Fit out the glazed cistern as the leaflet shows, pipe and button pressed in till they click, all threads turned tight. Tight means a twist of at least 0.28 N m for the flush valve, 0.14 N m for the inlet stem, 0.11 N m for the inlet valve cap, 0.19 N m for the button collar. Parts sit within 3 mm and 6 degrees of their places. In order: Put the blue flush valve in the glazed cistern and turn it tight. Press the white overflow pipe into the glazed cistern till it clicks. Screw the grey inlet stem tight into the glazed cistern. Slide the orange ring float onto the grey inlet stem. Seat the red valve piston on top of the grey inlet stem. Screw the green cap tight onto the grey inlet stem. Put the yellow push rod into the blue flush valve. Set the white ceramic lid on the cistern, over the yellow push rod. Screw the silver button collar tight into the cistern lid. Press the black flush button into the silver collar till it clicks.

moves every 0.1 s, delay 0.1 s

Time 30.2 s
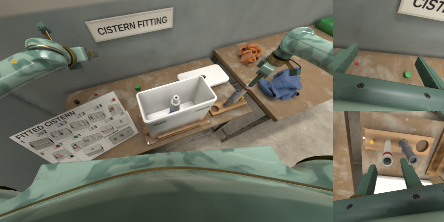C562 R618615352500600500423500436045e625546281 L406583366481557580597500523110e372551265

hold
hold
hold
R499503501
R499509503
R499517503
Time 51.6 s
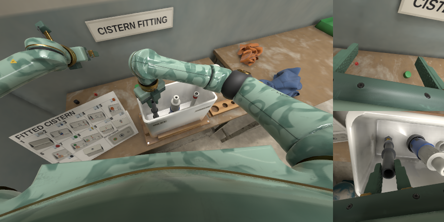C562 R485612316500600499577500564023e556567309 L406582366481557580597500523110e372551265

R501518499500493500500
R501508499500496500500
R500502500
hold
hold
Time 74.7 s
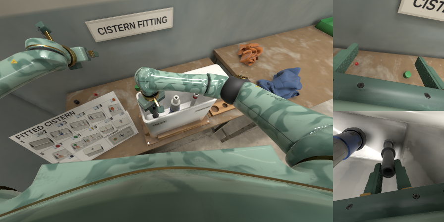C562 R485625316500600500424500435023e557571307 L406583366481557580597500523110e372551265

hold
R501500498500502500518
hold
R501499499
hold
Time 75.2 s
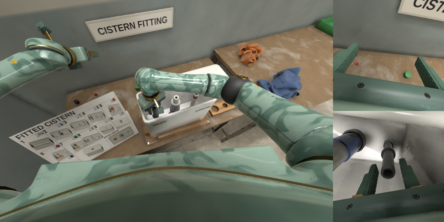C562 R485625316500600500423500437041e557571307 L406583366481557580597500523110e372551265

R500499500
hold
hold
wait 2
R500494500e499499500
R500487499e499495502
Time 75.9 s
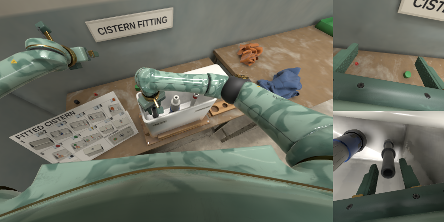C562 R485625316500600500422500437041e557571307 L406583366481557580597500523110e372551265

R500478499e500488506
R502472501501499500500
R508471506504497499500
R516473511506495499500
R527475519509492498500
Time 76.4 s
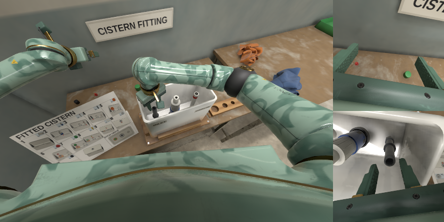C562 R486614317500600503424502436041e558564311 L406583366481557580597500523110e372551265

R536476525511490497500
R541479529512490497500e536491500
R544482531512490497500e539495496
R545484531512490496500e539499492
R545485531513490495500
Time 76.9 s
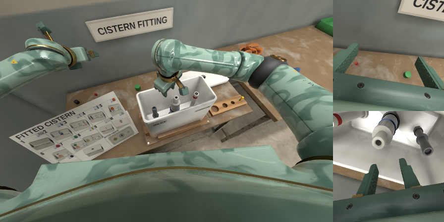C562 R505602331502597523436519426041e576557312 L406583366481557580597500523110e372551265

R546486531513491495500
R546487532512491494500
R546488532512491494500
R546488532512491494500
R547488532513491493500
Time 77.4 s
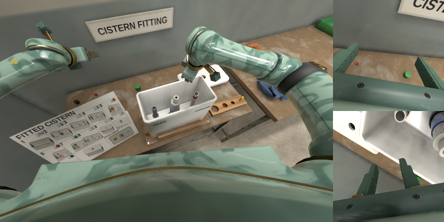C562 R530595348504589545453541422041e596558304 L406583366481557580597500523110e372551265

R546488531513492492500
R546487531512492492500
R546487531512492492500
R545488530512492492500
R543488529512492492500
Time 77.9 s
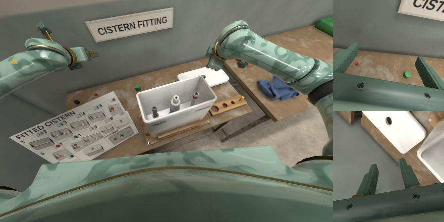C562 R555588365507576564472563428041e612556293 L406583366481557580597500523110e372551265

R537489525512493491500
R531490521512494491500
R522492515510495493500
R513495509507496495500
R506498504504498497500
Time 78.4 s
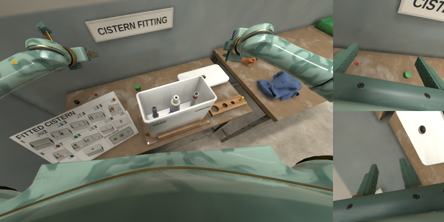C562 R572583377509561578490579439041e621554284 L406583366481557580597500523110e372551265

hold
hold
hold
hold
B498504495
B494511487
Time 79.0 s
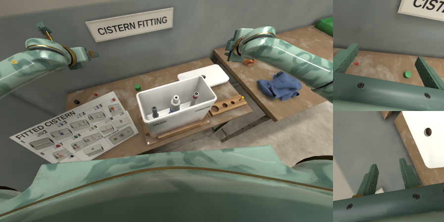C562 R575583379509557582494582443041e621554283 L406583366481557580597500523110e372551265

B489520477
B486527469
B483533462
B481537457
B480540454
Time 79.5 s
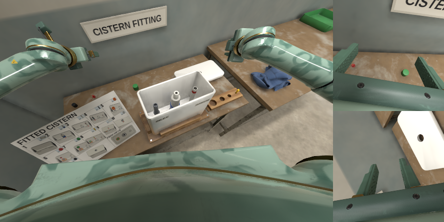C562 R574583379509557582494582443041e621554283 L406583366481557580597500523110e372551265

B480541453
B480540454
B481537457
B484532462
B487526470
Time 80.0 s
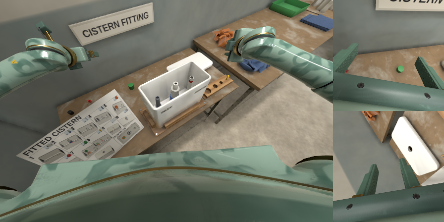C562 R575582379509557582494582443041e622554283 L406583366481557580597500523110e372551266

B490518478
R501500501 B494510488
hold
hold
hold
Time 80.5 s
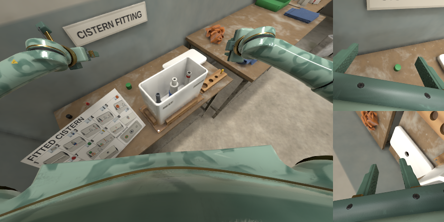C562 R575582379509557582494582443041e622554283 L406583366481557580597500523110e372551266

hold
hold
hold
hold
L497504496498499499472
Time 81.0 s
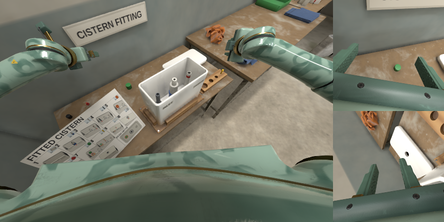C562 R575582379509557582494582443041e621554283 L406583366481557580597500523110e372551265

L493508492496499497500
L489514487493499496500
L484520482490498495500
L479527476489497494500
L475531472489497494500
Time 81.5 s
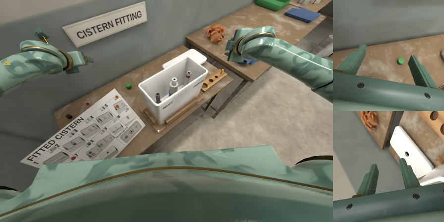C562 R574582379509557582494582443041e621554283 L402589361483566573597497525082e370550261

L473534470489497494500
L471535469489497494500
L471535468489496495500
L472534468489496495500
L472534469489497495500
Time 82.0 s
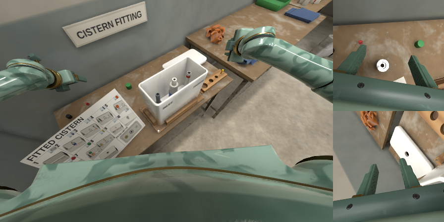C562 R575583379509557582494582443041e621554283 L387607345487581557594493532082e365547249

L472534469489497495500
L471535468489496496500
L471535468489496496500
L472534468489496496500
L472534468489496496500
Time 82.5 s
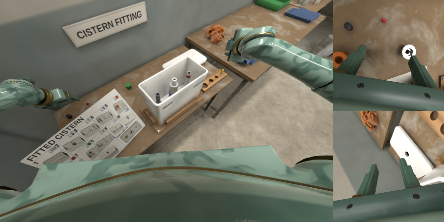C562 R575583379509557582494582443041e621554283 L371626328491592539591492540082e363546242

L472534468489496496500
L472534468489496496500
L473533469489496496500
L475531471489496497500
L478526474489496497500
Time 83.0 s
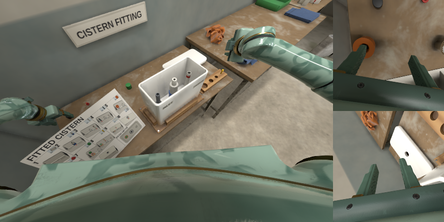C562 R575582379509557582494582443041e621554283 L356644311496598519587494548082e364549242

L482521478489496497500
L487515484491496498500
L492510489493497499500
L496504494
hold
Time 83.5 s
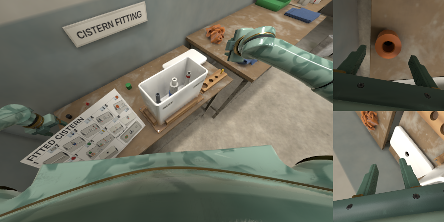C562 R575582379509557582494582443041e621554283 L348655301500600501584499555082e366555246

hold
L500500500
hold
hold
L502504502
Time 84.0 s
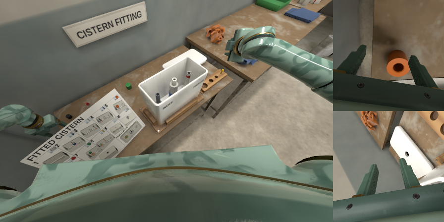C562 R575583379509557582494582443041e621554283 L347655300500600500584500555082e366556246

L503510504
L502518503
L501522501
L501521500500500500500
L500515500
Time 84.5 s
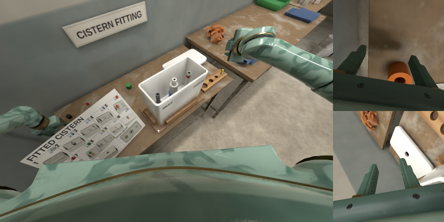C562 R575583379509557582494582443041e621554283 L348662301500600500584500555082e369561250

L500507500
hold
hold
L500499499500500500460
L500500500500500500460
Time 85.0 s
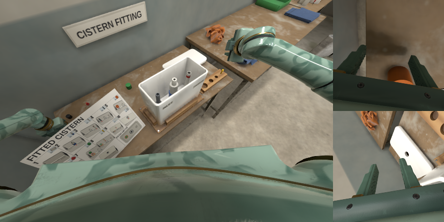C562 R575582379509557582494582443041e621554283 L348666301500600500584500555082e371564251

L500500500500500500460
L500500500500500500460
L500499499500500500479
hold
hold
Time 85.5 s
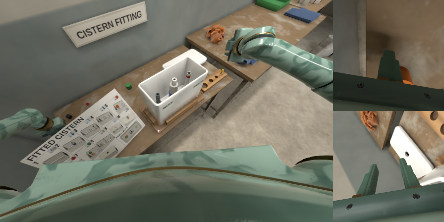C562 R575583379509557582494582443041e621554283 L348667301500600500584500555000e371564251

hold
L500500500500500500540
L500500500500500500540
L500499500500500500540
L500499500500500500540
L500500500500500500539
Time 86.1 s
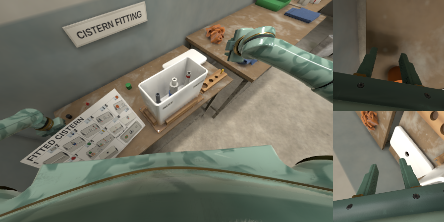C562 R575583379509557582494582443041e621554283 L348667301500600500584500555043e371564251

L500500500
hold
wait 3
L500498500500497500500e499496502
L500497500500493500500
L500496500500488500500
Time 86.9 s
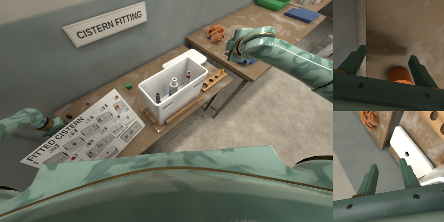C562 R575582379509557582494582443041e621554283 L348666301500600500583500556082e371564252

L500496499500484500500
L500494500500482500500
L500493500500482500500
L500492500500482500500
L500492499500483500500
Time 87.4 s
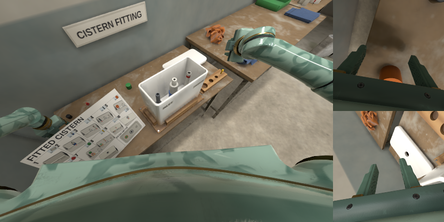C562 R575583379509557582494582443041e621554283 L348664302500600500563500577082e370561251

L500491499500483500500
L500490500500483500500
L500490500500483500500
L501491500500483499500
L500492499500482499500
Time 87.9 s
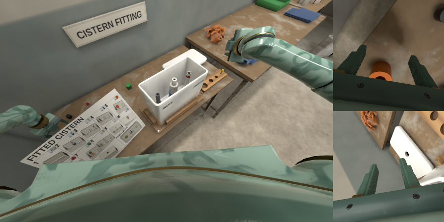C562 R575583379509557582494582443041e621554283 L348659302500600500536500593082e368558249

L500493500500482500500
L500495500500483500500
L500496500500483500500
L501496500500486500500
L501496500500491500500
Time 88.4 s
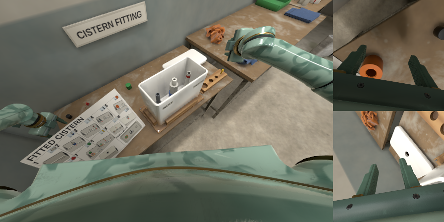C562 R575583379509557582494582443041e621554283 L348656302500600500503500600082e367556248

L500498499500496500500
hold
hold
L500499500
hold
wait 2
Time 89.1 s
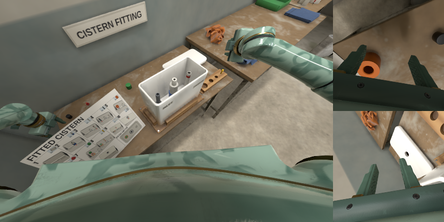C562 R575583379509557582494582443041e621554283 L348655302500600500495500600082e366555248

L500499500
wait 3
L501500499
L504501498500499499500
L510503496499499498500
L517505495499499498500e500505495
L522506493499499498500e500508490
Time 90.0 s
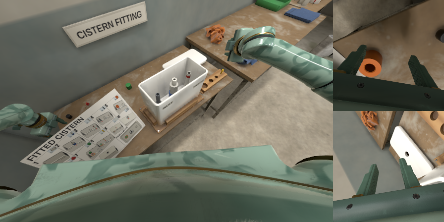C562 R575583379509557582494582443041e621554283 L351656301502600499494501600082e366555247

L524506491499498498500e500509487
L523503490499498498500e500508486
L521501490499497499500e500506485
L517498491500497501500e500506483
L513495493501497502500e500505483
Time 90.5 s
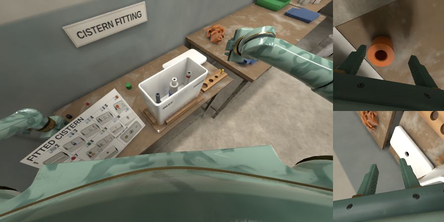C562 R575582379509557582494582443041e621554283 L363658296504600498490503599082e366559240

L508493494501497502500e500503485
L505493496501497502500e500501488
L503495497501498502500e500501491
L501497499501499501500e500500495
L500499499e500500498
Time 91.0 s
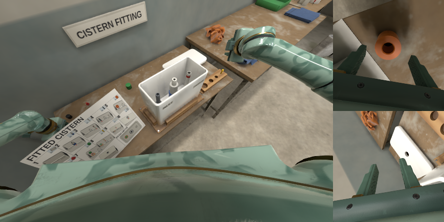C562 R575582379509557582494582443041e621554283 L366655293500600500485500599082e366560233

hold
hold
hold
L501505499
L501512499
L501520499
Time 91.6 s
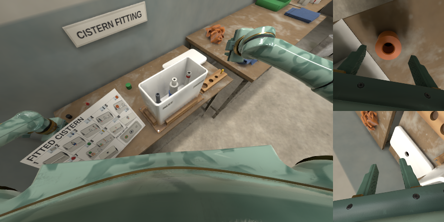C562 R575582379509557582494582443041e621554283 L366655293500600500485500599082e366561233

L500523500
L501521500
L501515500
L500507500
hold
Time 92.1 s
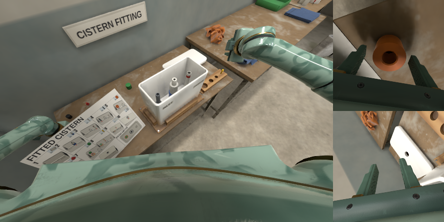C562 R575582379509557582494582443041e621554283 L367666293500600500485500599082e370569234

hold
L500500500500500500460
L500500500500500500460
L500500500500500500460
L500499499500500500460
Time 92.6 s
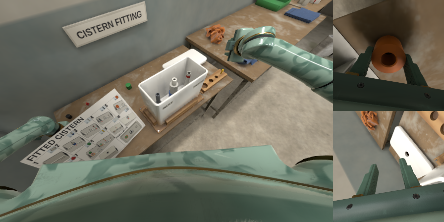C562 R575582379509557582494582443041e621554283 L366667293500600500485500599057e370570234

L500499499500500500490
L500500500500500500490
L500500500500500500490
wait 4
L500494500
L500487500
L500478500
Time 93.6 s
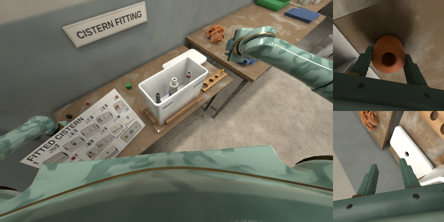C562 R575582379509557582494582443041e621554283 L366665293500600500485500599057e370569234

L500471499
L500468499
L500469500
L501476500
L500484499
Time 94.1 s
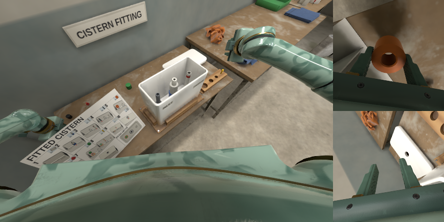C562 R575582379509557582494582443041e621554283 L366650293500600500485500599057e365557232

L500492499
hold
hold
hold
L501499502
L503497506501500500500
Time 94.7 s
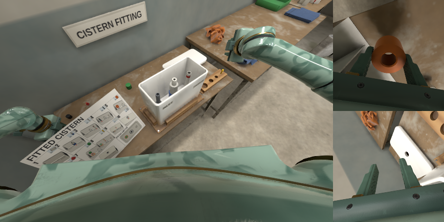C562 R575582379509557582494582443041e621554283 L366647293500600500485500599057e364553232

L505494512502501501500
L508490519503501501500
L511486525505502501500
L514483531506503502500e502505511
L517478536506504502500e503505516
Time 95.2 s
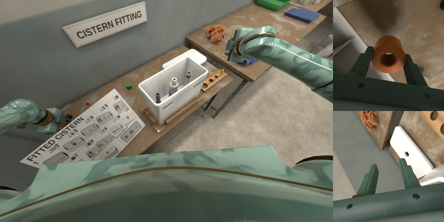C562 R575582379509557582494582443041e621554283 L371642303499600506487494599057e365556234

L519472541507505502500e503505518
L522467544509507502500e504504520
L525460548511509503500e504502523
L528452551512510502500e505499526
L532445551512513501500e505496529
